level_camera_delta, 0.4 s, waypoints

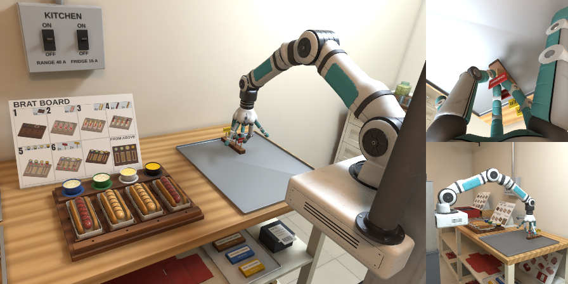R 185 614 1306, 0 100 0, -53 0 85, 17, tips 0 -16 147, 112 -37 129, 10 13 147, -10 14 147, -111 -36 131. Base. Camera 688, 4 44 90, 100 -9 0

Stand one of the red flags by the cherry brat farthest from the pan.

R500500500500499501488t500507500i500500500m496494500r504494500l499500499 B500500500
